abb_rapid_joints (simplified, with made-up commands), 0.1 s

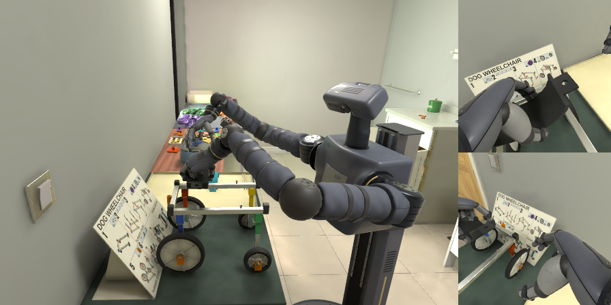R joints 80 74 -45 99 103 -79 32, 510 -331 1127, -4 50 -86, 100 8 0, 81, tips 15 -1 124, 24 95 126, 6 95 125, -10 40 66, -21 39 59. L joints 103 11 -82 87 74 -69 76, 556 -131 1082, -6 -35 -93, -98 21 -2, 59, tips 14 -10 124, 24 -84 125, 6 -84 125, -10 -43 55, -22 -42 51. Torso joints 615. Base. Camera 697 804 1523, -24 -91 -35, -97 25 1
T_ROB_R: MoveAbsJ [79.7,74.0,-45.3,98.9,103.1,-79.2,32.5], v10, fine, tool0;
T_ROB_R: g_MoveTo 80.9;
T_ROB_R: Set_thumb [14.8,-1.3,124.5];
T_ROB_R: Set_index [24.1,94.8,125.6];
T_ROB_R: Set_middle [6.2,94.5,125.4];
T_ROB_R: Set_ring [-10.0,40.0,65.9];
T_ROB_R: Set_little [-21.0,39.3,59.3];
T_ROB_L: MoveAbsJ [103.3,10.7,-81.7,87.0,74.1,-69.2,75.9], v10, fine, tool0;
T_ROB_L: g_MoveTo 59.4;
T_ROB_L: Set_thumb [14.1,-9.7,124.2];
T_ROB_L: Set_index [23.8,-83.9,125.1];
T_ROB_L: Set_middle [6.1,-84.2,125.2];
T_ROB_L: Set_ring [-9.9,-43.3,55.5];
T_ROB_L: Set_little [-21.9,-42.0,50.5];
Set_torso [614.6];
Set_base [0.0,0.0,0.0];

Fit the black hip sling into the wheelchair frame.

T_ROB_R: MoveAbsJ [79.8,73.8,-45.4,98.7,103.0,-79.6,32.2], v20, fine, tool0;
T_ROB_R: g_MoveTo 81.0;
T_ROB_R: Set_thumb [14.8,-1.6,124.5];
T_ROB_R: Set_index [24.1,95.3,125.6];
T_ROB_R: Set_middle [6.2,94.7,125.4];
T_ROB_R: Set_ring [-10.0,39.9,65.9];
T_ROB_R: Set_little [-21.4,39.3,58.7];
T_ROB_L: MoveAbsJ [105.0,7.8,-84.4,85.5,72.8,-73.1,74.7], v150, fine, tool0;
T_ROB_L: g_MoveTo 44.7;
T_ROB_L: Set_thumb [17.1,-32.7,121.2];
T_ROB_L: Set_index [22.4,-72.2,124.3];
T_ROB_L: Set_middle [5.5,-72.5,123.2];
T_ROB_L: Set_ring [-10.1,-43.5,55.4];
T_ROB_L: Set_little [-21.5,-42.0,50.5];
